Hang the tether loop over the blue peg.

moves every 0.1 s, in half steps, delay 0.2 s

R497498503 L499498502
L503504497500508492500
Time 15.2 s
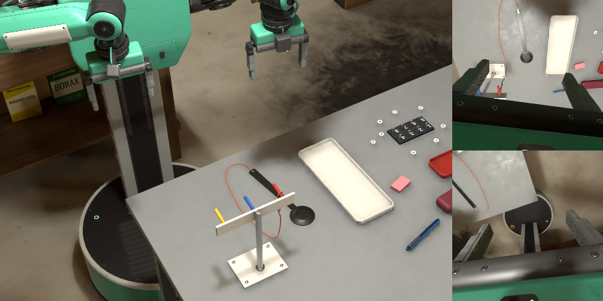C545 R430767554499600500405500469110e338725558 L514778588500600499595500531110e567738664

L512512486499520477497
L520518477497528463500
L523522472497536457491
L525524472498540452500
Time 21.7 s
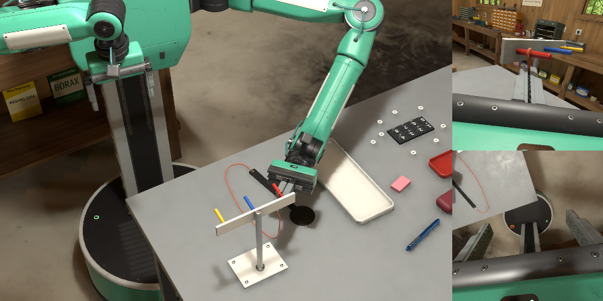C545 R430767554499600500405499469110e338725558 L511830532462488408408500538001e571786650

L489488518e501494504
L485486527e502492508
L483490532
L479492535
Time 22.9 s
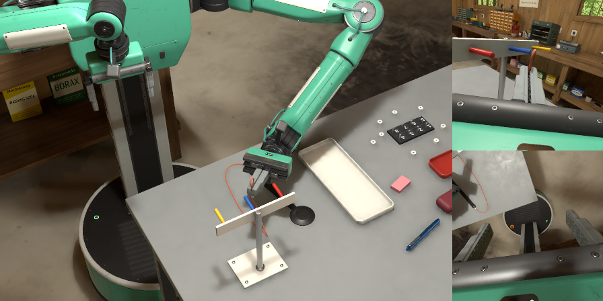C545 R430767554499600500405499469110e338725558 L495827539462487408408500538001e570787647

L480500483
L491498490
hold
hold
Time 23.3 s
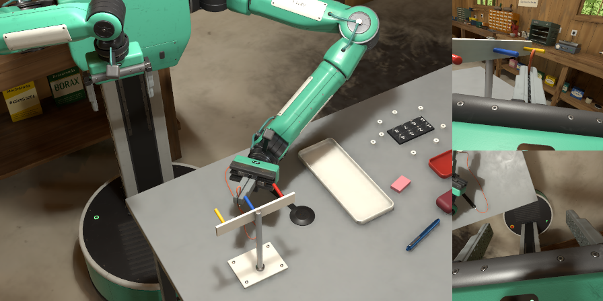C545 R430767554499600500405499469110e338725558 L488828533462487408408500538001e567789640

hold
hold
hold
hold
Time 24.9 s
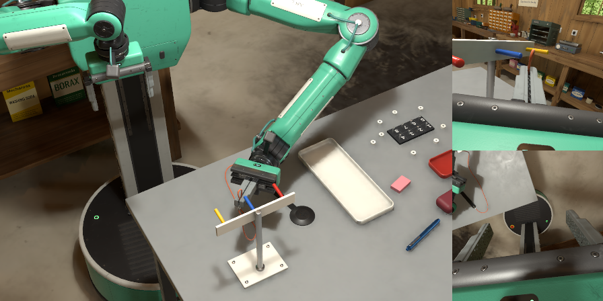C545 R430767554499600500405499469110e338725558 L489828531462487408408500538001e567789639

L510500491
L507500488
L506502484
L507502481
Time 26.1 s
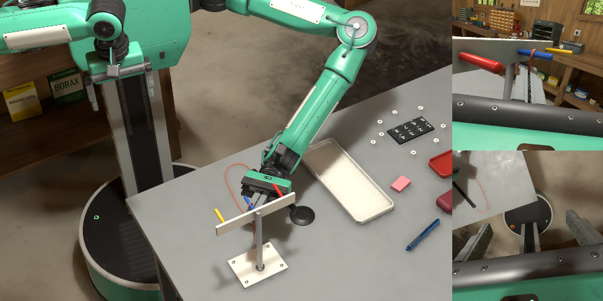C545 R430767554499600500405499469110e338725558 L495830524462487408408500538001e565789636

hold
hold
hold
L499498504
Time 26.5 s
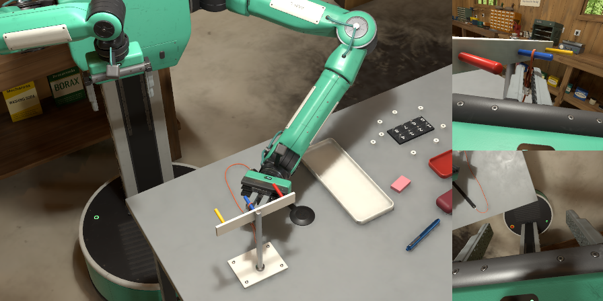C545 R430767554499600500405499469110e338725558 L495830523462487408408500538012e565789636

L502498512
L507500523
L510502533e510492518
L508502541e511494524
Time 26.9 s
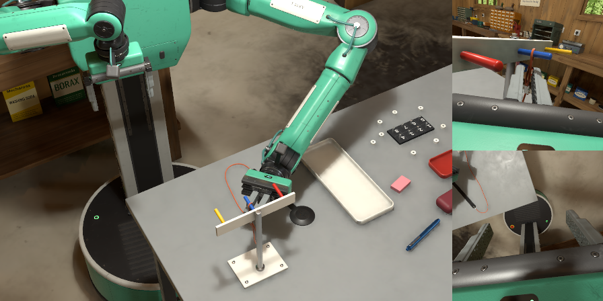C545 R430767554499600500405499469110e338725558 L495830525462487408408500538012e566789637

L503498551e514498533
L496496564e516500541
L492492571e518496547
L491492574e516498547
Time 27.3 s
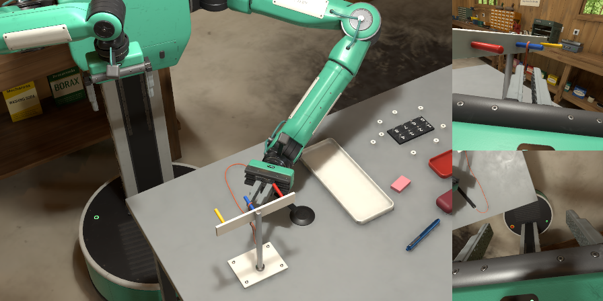C545 R430767554499600500405499469110e338725558 L497831535462488408407500538012e569788644

L489492568e513500544
L489492562e510502539
L491492547e506500527
L493496531e505496515
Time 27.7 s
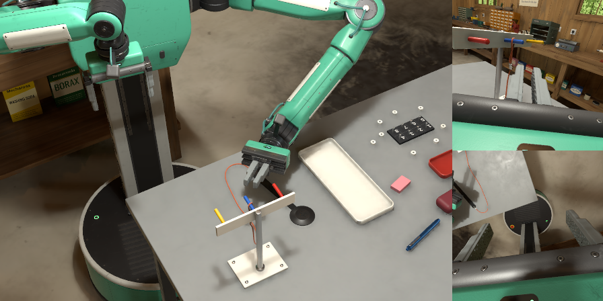C545 R430767554499600500405499469110e338725558 L495829550462487408407500538012e572788654

Le501498504
L497498505
hold
hold
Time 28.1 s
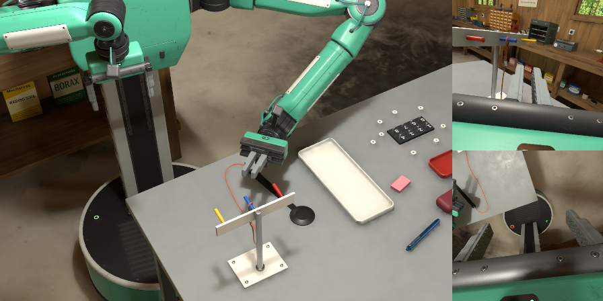C545 R430767554499600500405499469110e338725558 L495829556462487408407500538012e574787659

hold
hold
hold
hold
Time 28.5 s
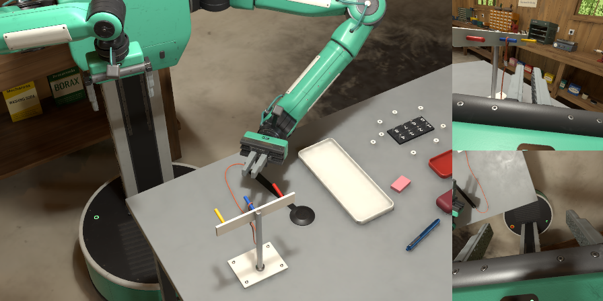C545 R430767554499600500405499469110e338725558 L495829556462487408408500538012e574787660

hold
hold
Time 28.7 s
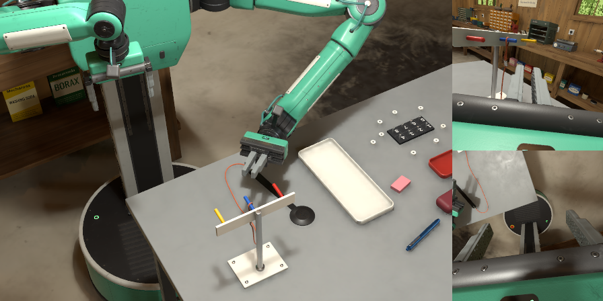C545 R430767554499600500405499469110e338725558 L495829556462487408408500538012e574787660

hold
hold
hold
hold
hold
hold
hold
L498498501
done
